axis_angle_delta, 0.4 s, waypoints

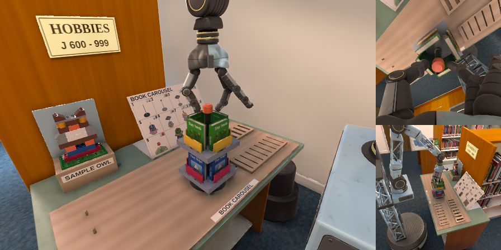R 507 7 302, -1 0 -100, -73 -68 0, 43, tips 0 -34 176, 30 120 161, 0 32 178, -30 119 163. Camera 182 450 499, 62 -66 -43, -74 -67 -5

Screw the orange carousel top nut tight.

position: 0.0 -0.1 0.0; rotation: 0.00 0.00 1.00 40.2; gripper: 4.3; thumb: 0.0 -0.1 0.0; index: 0.0 0.5 -0.4; middle: 0.0 0.0 0.0; ring: 0.0 0.6 -0.6
